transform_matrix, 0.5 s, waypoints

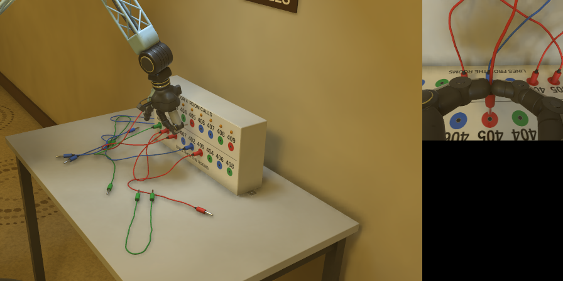R 728 -94 160, 22 10 -97, -16 98 7, 0, tips 0 -15 157, 30 118 162, 0 8 160, -30 118 162. Base. Camera 137 -1589 888, 40 81 -43, 90 -43 3
matrix: -0.961 -0.161 0.225 0.728 -0.140 0.985 0.105 -0.094 -0.238 0.069 -0.969 0.160; gripper: 0.000; thumb: 0.000 -0.015 0.157; index: 0.030 0.118 0.162; middle: 0.000 0.008 0.160; ring: -0.030 0.118 0.162
base: 0.000 0.000 0.000

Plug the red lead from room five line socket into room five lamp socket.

matrix: -0.960 -0.161 0.228 0.752 -0.140 0.985 0.104 -0.090 -0.242 0.068 -0.968 0.161; thumb: 0.000 -0.007 0.153; middle: 0.000 -0.006 0.151
